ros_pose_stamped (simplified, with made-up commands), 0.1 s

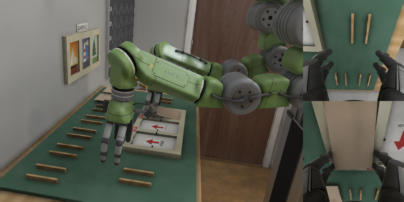R 482 -158 50, 8 -4 -100, 2 100 -4, 96, tips 18 -58 147, 18 55 147, -18 55 147, -18 -57 146. L 523 279 96, 7 0 -100, 0 100 0, 108, tips 18 62 147, 18 -61 147, -18 -62 147, -18 62 147. Base. Camera 352 924 489, 12 -93 -35, -99 -15 7
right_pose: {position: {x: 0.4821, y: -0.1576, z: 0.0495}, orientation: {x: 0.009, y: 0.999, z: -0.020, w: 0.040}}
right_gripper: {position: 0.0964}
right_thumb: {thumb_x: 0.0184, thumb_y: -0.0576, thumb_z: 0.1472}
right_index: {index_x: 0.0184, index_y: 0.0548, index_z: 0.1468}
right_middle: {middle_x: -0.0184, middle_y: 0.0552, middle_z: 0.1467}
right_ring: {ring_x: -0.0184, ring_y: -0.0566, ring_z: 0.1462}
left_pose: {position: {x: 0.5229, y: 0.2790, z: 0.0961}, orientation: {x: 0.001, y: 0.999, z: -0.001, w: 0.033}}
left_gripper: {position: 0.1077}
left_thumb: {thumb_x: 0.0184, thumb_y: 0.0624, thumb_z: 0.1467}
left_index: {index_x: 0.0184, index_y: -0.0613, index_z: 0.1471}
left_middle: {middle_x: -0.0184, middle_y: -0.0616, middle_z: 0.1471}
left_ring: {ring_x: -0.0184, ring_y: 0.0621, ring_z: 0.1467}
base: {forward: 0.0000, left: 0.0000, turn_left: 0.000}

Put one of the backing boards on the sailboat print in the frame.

right_pose: {position: {x: 0.4822, y: -0.1575, z: 0.0480}, orientation: {x: 0.009, y: 0.999, z: -0.011, w: 0.039}}
right_gripper: {position: 0.0817}
right_thumb: {thumb_x: 0.0184, thumb_y: -0.0542, thumb_z: 0.1476}
right_index: {index_x: 0.0184, index_y: 0.0480, index_z: 0.1471}
right_middle: {middle_x: -0.0184, middle_y: 0.0481, middle_z: 0.1471}
right_ring: {ring_x: -0.0184, ring_y: -0.0482, ring_z: 0.1471}
left_pose: {position: {x: 0.5228, y: 0.2791, z: 0.0961}, orientation: {x: 0.001, y: 0.999, z: -0.002, w: 0.033}}
left_gripper: {position: 0.1074}
left_thumb: {thumb_x: 0.0184, thumb_y: 0.0623, thumb_z: 0.1467}
left_index: {index_x: 0.0184, index_y: -0.0616, index_z: 0.1470}
left_middle: {middle_x: -0.0184, middle_y: -0.0612, middle_z: 0.1470}
left_ring: {ring_x: -0.0184, ring_y: 0.0624, ring_z: 0.1467}
base: {forward: 0.0001, left: 0.0000, turn_left: 0.000}
